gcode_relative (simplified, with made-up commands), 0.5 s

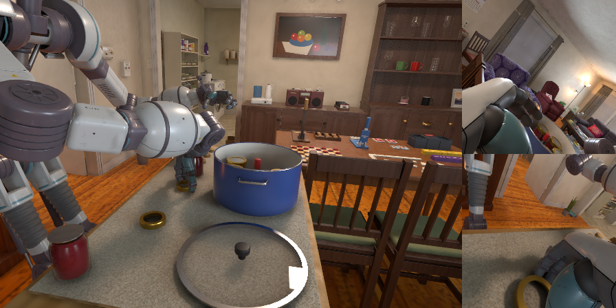R 561 19 28, -1 0 -100, -63 78 1, 68, tips 21 14 153, 34 102 155, 9 101 155. L 599 332 264, -1 -97 -25, -98 6 -16, 85, tips 21 -5 153, 33 -110 154, 9 -110 154. Base. Camera 838 -847 442, -13 94 -32, 99 15 4

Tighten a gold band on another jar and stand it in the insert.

T1 G91 G1 X0.0 Y-0.8 Z47.0 A0.0 B0.2 C10.4 S51.2
T1 M100 (thumb) 0.0 1.1 0.0
T1 M100 (index) 0.1 -1.8 0.0
T1 M100 (middle) 0.0 -1.7 -1.0
T2 G91 G1 X0.0 Y0.0 Z0.0 A0.0 B0.0 C0.0 S84.5
